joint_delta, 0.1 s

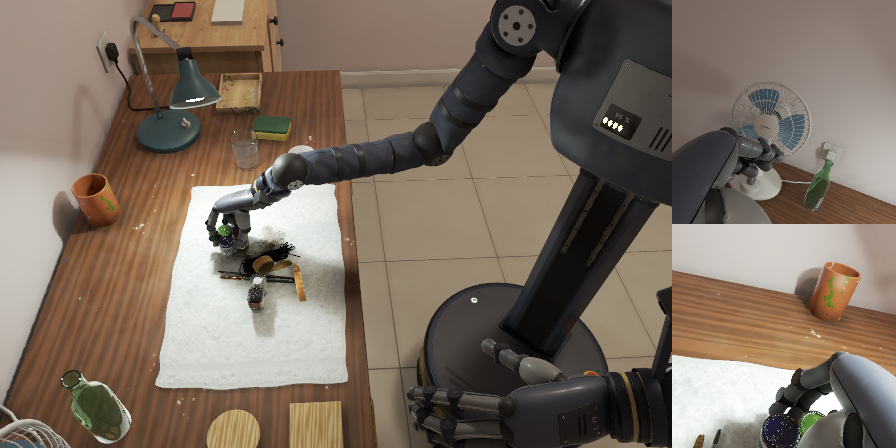R joints 4 19 27 84 2 -49 48, 513 -563 793, 40 7 -92, 42 -90 11, 26, tips 15 26 125, 24 66 125, 6 67 125, -10 40 59, -21 39 53. L joints 43 13 -17 97 61 -65 36, 614 13 1154, -3 -85 -52, -96 17 -22, 96, tips 15 11 123, 21 -104 125, 4 -105 125, -13 -106 122, -28 -104 103. Torso joints 747. Camera 868 73 1653, -48 -44 -76, -67 74 0

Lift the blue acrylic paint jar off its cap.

R500502501512502488499485t501512498i499493499m500494498r500501499l500501498 L488500498519481513502482t500489501i500514501m500512500r500512500l500508505
